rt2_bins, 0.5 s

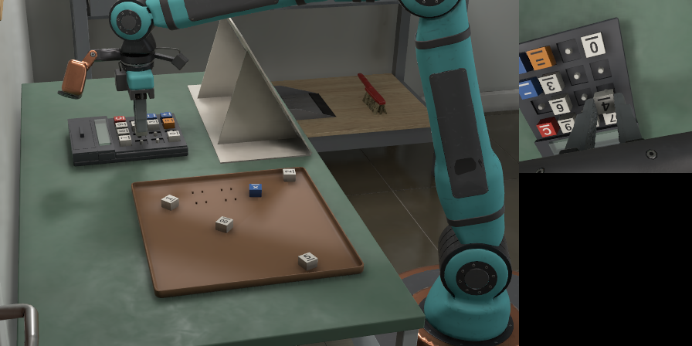R 712 -238 69, 0 0 -100, -4 100 0, 22. Base. Camera 821 1364 791, -19 -86 -46, -98 21 2

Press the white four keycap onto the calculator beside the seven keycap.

0 128 129 126 128 128 128 255 128 128 128
